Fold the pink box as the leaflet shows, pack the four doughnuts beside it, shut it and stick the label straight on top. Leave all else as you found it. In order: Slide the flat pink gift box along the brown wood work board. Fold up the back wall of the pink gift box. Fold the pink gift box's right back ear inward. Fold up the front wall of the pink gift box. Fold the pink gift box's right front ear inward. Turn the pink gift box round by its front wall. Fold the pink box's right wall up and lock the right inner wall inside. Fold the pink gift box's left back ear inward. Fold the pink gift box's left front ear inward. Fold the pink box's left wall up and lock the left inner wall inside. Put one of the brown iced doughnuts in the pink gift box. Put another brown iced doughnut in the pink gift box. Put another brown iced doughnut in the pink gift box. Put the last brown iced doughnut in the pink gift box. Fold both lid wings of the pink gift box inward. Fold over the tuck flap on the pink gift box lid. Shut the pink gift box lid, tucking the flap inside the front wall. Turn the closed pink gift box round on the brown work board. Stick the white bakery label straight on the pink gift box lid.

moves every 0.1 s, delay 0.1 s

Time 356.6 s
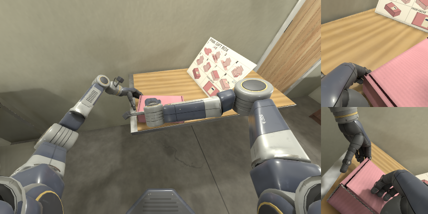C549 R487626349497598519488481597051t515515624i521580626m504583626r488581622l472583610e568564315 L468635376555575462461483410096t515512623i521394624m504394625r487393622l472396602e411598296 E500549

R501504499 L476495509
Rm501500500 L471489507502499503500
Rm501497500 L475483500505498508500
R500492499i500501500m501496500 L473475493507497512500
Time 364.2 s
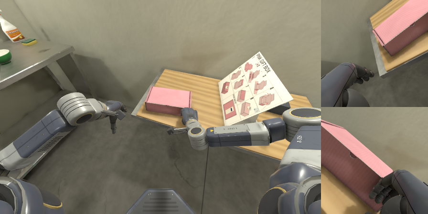C549 R534639352500590543501457590025t515527624i521567625m504567625r487569621l473569610e605573295 L453613329500600500482500402096t515512623i521394624m504394625r487393622l472396602e385592268 E500549

R523498532494498500500t500497500r500505500e505475498
R520497533495498500500t500496500i500503500m500505500r500502500l500503500e501478501
R517497534495498500500i500503500m500505500r500499500e496480506
R514497535495498499500t500497500i500504500m500506500r500499500l500503500e490481510
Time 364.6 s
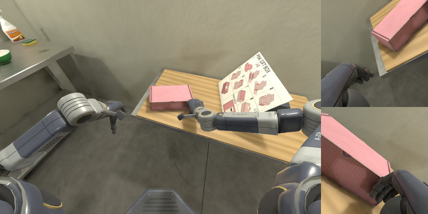C549 R544639366499594535498465594032t515523624i521570625m504570625r487575621l473573610e608562293 L453614329500600500482500402096t515512623i521394624m504394625r487393622l472396602e384592268 E500549

R512497537494498499500t500497500m500505500r501500500e486479513
R509497537494498500500t500496500i500503500m500506500r500503500l500504500e478478518
R506496538495498500500e475480519
R503497537495498500500t501497500i500502500m500505500l500503500e474490519
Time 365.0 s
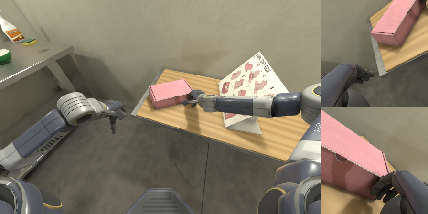C549 R550638382499596526495474596040t514519624i521574625m504575625r488575621l472577610e601553299 L453613329500600500482500402096t515512623i521394624m504394625r487393622l472396602e384592268 E500549

R500497536495498499500r500501500e471493519
R498497535495498499500t500499500i500501500m500502500e471499518
R495495536496498500500m500500501e473511518
R493496536496498500500e475522516
